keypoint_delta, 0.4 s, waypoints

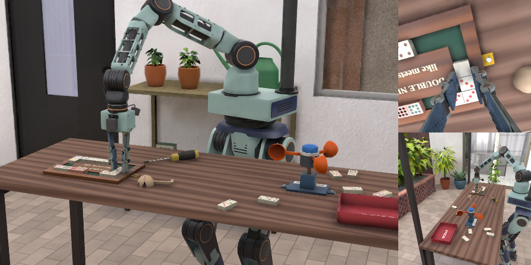R -257 554 1768, 0 100 1, 93 0 -36, 27. Base. Camera 590, 0 24 97, 100 0 0

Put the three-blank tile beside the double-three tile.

R500500500483501507519501493 B500500500
